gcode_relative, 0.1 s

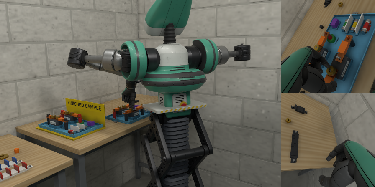R 436 -304 191, 0 0 -100, 100 -1 0, 24, tips 15 20 124, 15 74 126, 7 44 74, -10 40 66, -22 39 59. L 322 111 90, -10 2 -100, -99 6 10, 21, tips 15 -21 124, 15 -72 125, 7 -43 74, -10 -40 66, -21 -39 60. Base. Camera -1193 641 502, 91 -36 -20, -37 -93 -3

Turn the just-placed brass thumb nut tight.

T2 G91 G1 X0.3 Y-1.5 Z1.6 A-0.2 B0.0 C9.5 S21.7
